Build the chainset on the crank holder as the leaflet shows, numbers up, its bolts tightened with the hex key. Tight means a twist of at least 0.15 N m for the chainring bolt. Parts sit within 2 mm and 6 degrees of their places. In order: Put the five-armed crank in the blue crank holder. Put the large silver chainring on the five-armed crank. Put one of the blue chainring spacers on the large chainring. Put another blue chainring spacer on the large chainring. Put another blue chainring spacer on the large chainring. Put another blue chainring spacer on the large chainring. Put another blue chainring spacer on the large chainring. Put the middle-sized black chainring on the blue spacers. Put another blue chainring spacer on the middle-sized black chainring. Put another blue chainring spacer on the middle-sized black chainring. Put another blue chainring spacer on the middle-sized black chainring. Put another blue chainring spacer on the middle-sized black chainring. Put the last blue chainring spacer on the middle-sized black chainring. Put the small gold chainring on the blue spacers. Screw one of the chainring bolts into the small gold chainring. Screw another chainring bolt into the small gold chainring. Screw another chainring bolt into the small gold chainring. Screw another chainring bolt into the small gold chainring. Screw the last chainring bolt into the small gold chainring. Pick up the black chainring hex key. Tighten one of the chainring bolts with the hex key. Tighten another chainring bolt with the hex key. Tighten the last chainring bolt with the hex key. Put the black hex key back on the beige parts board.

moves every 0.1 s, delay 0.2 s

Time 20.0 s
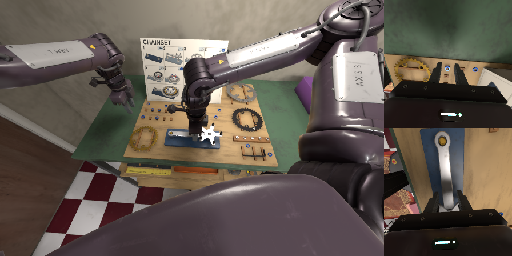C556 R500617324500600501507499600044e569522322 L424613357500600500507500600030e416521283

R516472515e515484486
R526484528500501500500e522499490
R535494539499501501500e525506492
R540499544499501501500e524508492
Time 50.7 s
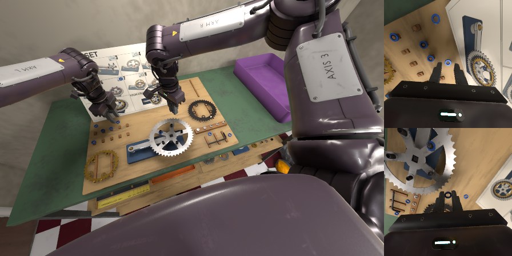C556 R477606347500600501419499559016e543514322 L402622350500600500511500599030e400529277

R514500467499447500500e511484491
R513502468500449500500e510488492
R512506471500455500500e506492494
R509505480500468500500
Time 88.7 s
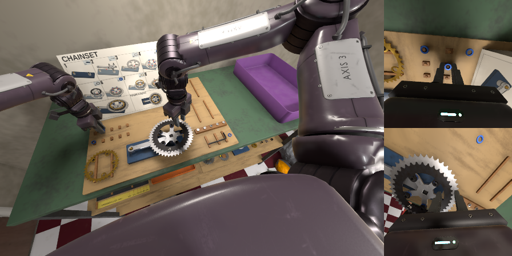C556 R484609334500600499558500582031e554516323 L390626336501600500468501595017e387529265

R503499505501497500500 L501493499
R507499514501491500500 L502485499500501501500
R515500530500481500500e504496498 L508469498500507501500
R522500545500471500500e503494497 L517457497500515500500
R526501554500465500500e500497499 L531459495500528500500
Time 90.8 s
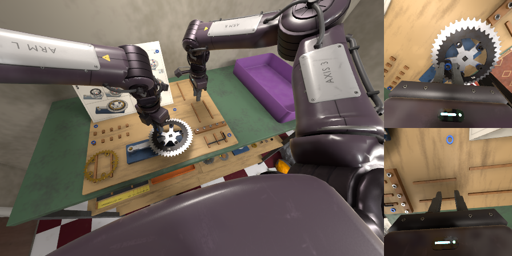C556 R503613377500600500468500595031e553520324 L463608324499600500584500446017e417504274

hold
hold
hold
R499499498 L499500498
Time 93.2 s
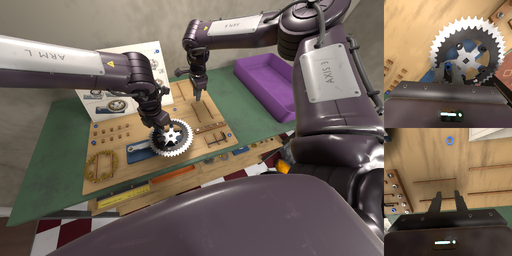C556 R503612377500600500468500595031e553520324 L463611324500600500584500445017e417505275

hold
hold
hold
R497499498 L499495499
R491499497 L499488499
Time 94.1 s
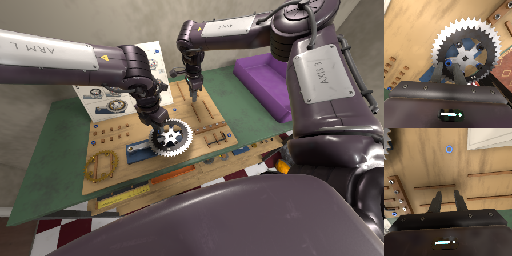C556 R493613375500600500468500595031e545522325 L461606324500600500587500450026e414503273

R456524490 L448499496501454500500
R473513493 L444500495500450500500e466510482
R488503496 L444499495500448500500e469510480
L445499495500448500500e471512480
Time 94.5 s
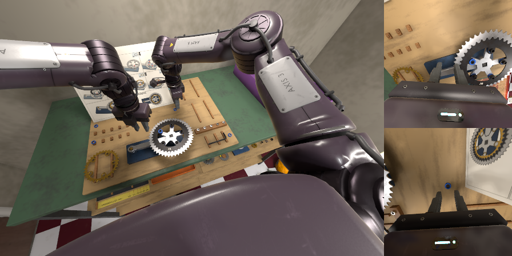C556 R476622371500600500468500595031e532528325 L444606323500600500600500504030e404506268

R502499498 L444499495500448501500e474513481
L443500496499447501500e477513483
R501500499 L443501496499448500500e480514484
L443504496500448501500e483515486
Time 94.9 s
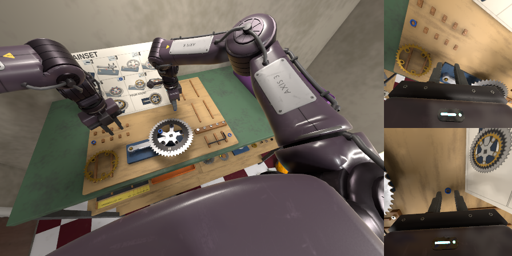C556 R474622371500600500468500595031e529529325 L418605322500600500565500576030e390511258

L447514495500450501500e485518490
L453528495500455500500e488522496
L465532497500467501500
L481524498500482501500
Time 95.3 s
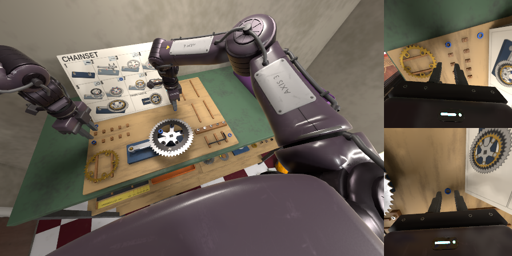C556 R474622371500600500468500595031e530529325 L393611320501600500492500600030e381518250

L494513500500493501500
L500504499
hold
L501498499501500500500
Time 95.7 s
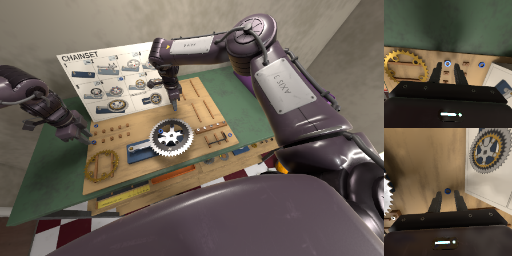C556 R474622371500600500468500595031e530529325 L385620320500600499468501595030e379524250

hold
hold
hold
L502499500
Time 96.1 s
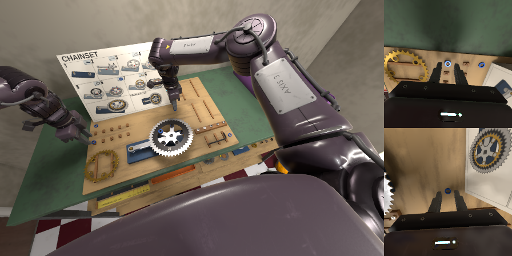C556 R474622371500600500468500595031e530529325 L385620320500600500467500595030e378524249

R503500500 L504498500
hold
hold
R502499499
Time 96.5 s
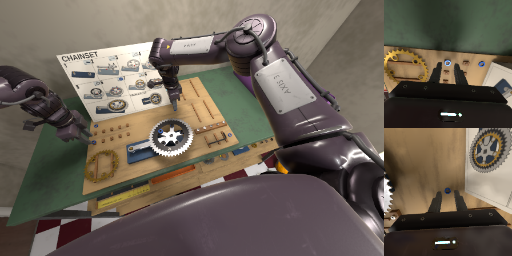C556 R474622371500600500468500595031e530529325 L385620320500600500468500595030e378524250

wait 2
R502505498
R502512497
R501514498
R501512499e492505499
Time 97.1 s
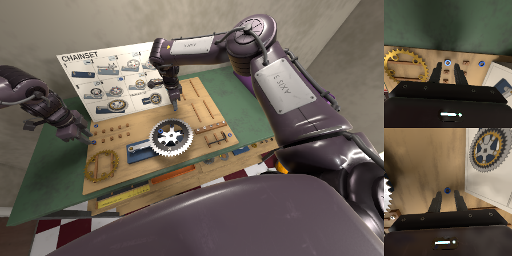C556 R474623371500600500468500595031e530530325 L385620320500600500468500595030e378524250

R501507499e494503499
hold
hold
R502499499500500500469
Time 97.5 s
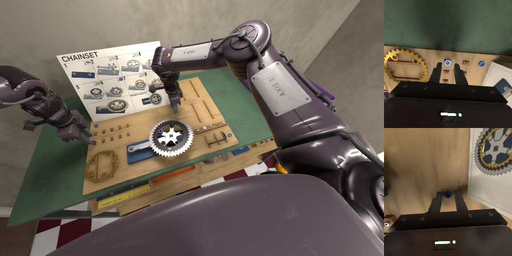C556 R474629371500600500468500595031e529532325 L385620320500600500468500595030e378524249

hold
hold
hold
hold
hold
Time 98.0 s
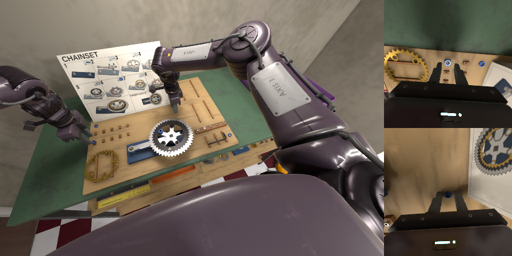C556 R474629371500600500468500595028e529532325 L385620320500600500468500595030e378524250

hold
hold
R502493498
R502484497500498500500
R503468491500491500500
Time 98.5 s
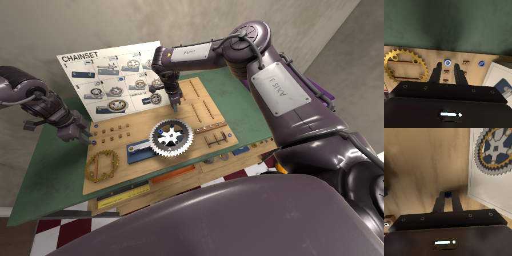C556 R474627371500600500468500595016e530531325 L385620320500600500468500595030e378524249

R506455482500481500500
R510455470500467500500
R512466459500456500500
R514481454500450499500e521470489
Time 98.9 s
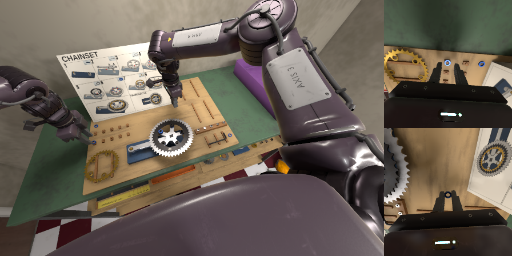C556 R476613366500600501448499585016e534523324 L385620320500600500468500595030e378524249

R514494453499447499500e517476489
R514500453499447499500e516481490
R514501454499448500500e515484490
R513503456499450500500e512487491
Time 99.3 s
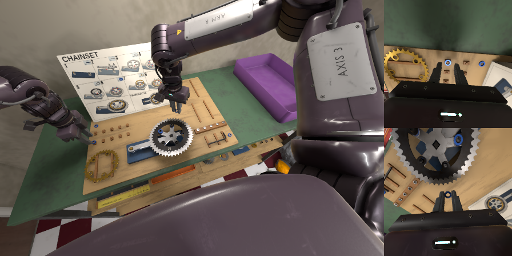C556 R481606346500600501403500523016e545508319 L385620320500600500468500595030e378524250

R512506459499455500500e507490493
R508505472500469500500
R505503485500484500500
R503502494499494500500 L501500500
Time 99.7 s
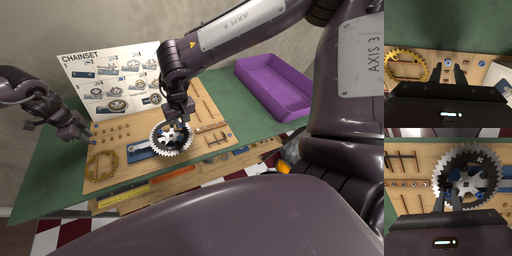C556 R486608327500600501411501454016e551502315 L385620320500600500468500595030e378524250

R502501498499498500500
hold
hold
R501499499
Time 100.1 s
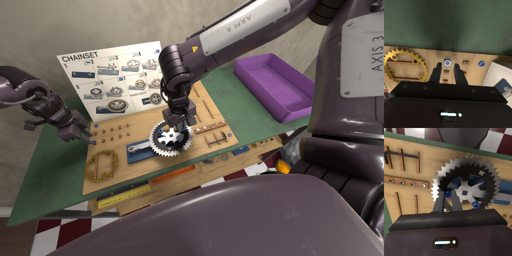C556 R486609325500600500416500445016e552501314 L385620320500600500468500595030e378524250

hold
R500499500
hold
hold
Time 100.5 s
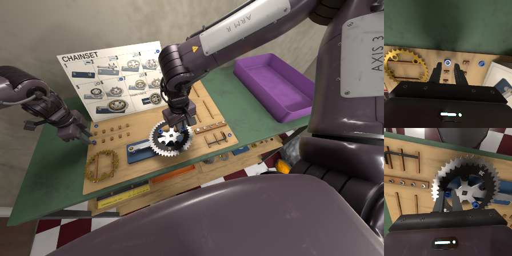C556 R486609325500600500416500445016e552501314 L385620320500600500468500595030e378524250

hold
R501500498
R501501498
R501503498
R501504499
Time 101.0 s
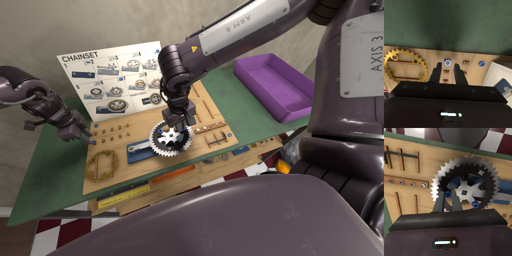C556 R486609325500600500416500445016e551501314 L385620320500600500468500595030e378524250

R501504499
R501504499
R501504499
hold
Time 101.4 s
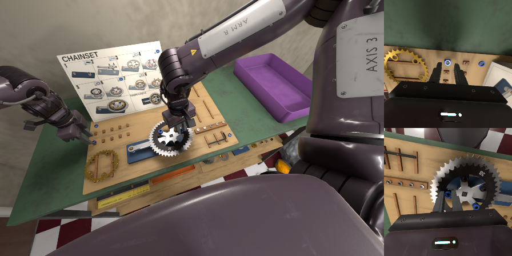C556 R486611325500600500416500445016e551502315 L385620320500600500468500595030e378524250

hold
hold
R501499499500500500510 L501506499
L502513499
L502514499e499513506
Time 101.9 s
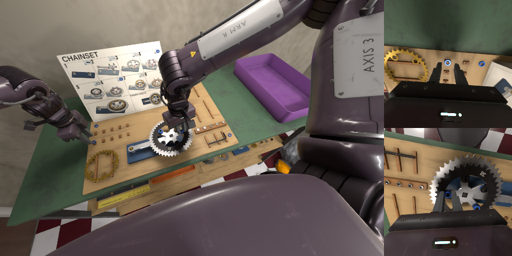C556 R486611325500600500416500445016e550502315 L385620320500600500468500595030e378524250

R501499500 L502510500500500500470e499513505
R502495499 L501506499
R502491499
R502489499
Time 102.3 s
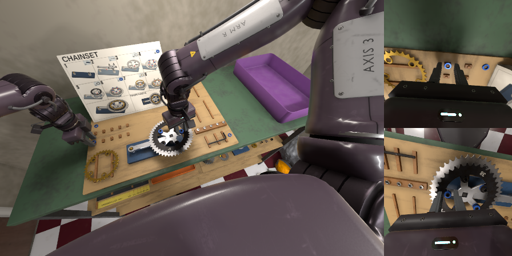C556 R486611325501600500416500445026e550502315 L386626320500600500468500595030e378529251

R501490499
R501494500
R501498500
hold
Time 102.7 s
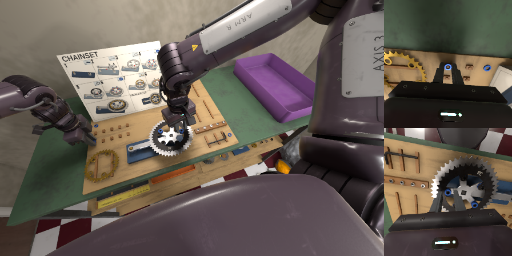C556 R486607325500600500416500445026e552501314 L386626320500600500468500595018e377529251

hold
R507499500501505500504 L501492501
R516499501501513500500 L501483501
R533499502500528501500 L502463501501500501500
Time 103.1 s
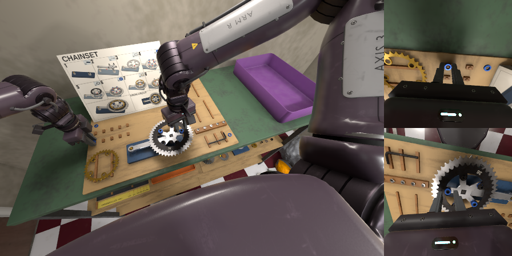C556 R486607325501600500416501446026e552500314 L386626320500600500468501595018e377529251

R549499503500543501500e549516503 L508449498500502501500
R558502504500551500500e556522499 L524459495499509500500
R560508505500554500500e555524493 L539473495499515500500
R559523506500555500500e554537493 L551487495500521500500
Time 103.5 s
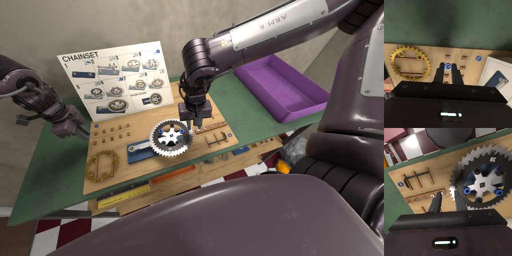C556 R502607326500600500400500494030e567504314 L388611320500600501471499596017e378524249

R559535506500555500500 L560496494500526500500
R558533505500553499500 L563499493499527500500
R552522504500547499500 L564499492499527499500e518492523
R536510502500533499500 L564499492500527499500e521491524
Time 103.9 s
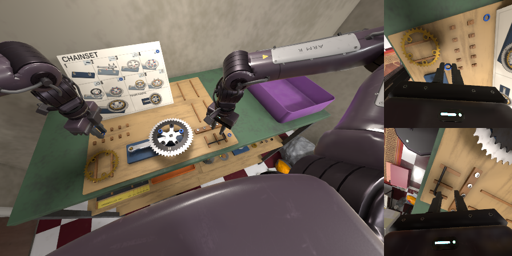C556 R528618329499600500430500572030e592520309 L411606318499600500506500600017e381519251

R519502500500518500500 L563499492501527499500e524492526
R507499500501508500500 L562500492500526499500e528493528
L562501493500526499500
L559503493500525499500
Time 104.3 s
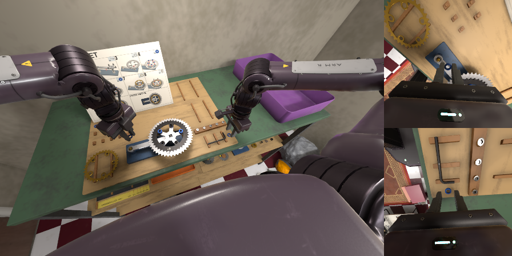C556 R542623330499600500467500594030e605530301 L440606315500600500546500589017e389515262

L553505493500523500500
L537505495500516500500
L519503497500508499500
L506501498500503499500
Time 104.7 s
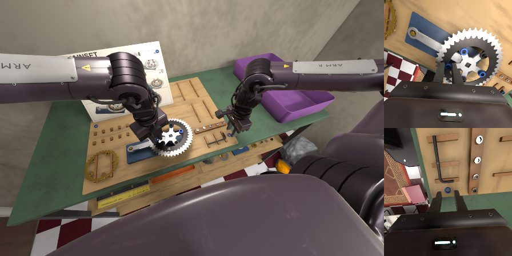C556 R542623330500600500468499595030e605530300 L465608312499600500575501566017e404513274

L500500498
hold
hold
hold
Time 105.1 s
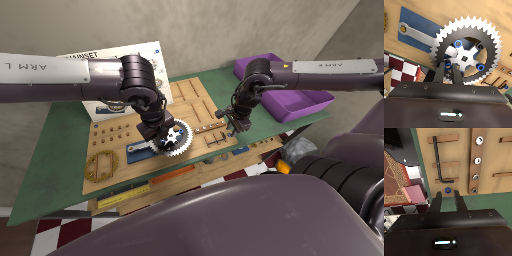C556 R542622330500600501468499595030e605530300 L468608311500600499578500563017e408513276

hold
L498500499
L497500498
R499499499 L497500498
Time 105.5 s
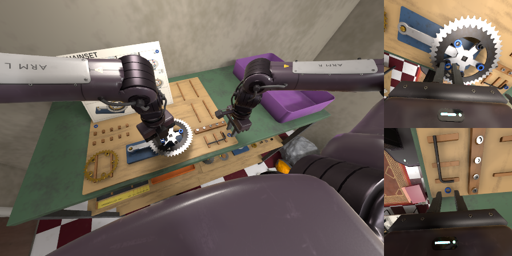C556 R542622330500600500468499595030e605530300 L468608311500600499578501563017e408513276

hold
R499499499
hold
hold
L500501499
